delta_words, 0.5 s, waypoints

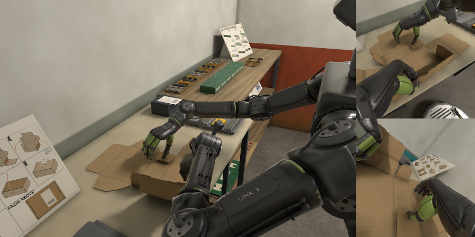R -90 595 875, -31 91 -29, -66 -42 -63, 60, tips 15 10 125, 21 85 125, 4 86 125, -13 86 121, -28 88 109. L 69 584 741, 37 90 23, 80 -18 -57, 0, tips 16 -42 123, 22 -55 125, 5 -54 124, -12 -51 121, -27 -53 109. Base. Camera 638, -1 44 90, 100 2 0

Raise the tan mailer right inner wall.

R right 7 up 68 away 36 tipaway 2 ccw 5 tipright 2 open 1t500499500i500500500m500500500r500500500l500500500 L right 4 up 7 near 3 tipnear 2 tipright 3t500470484i499516492m500510495r500502499l500500500 B500500500
